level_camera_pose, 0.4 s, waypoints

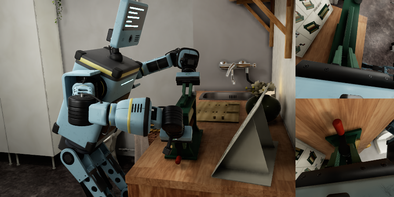R 98 423 1078, 16 71 69, -97 -2 24, 29. L 165 286 1344, -18 71 -69, -97 0 25, 16. Base. Camera 1381, -1 21 98, 100 6 0
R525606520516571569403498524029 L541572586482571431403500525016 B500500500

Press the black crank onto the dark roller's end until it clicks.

R524606518516571568403498524000 L542572587482571431403500525008
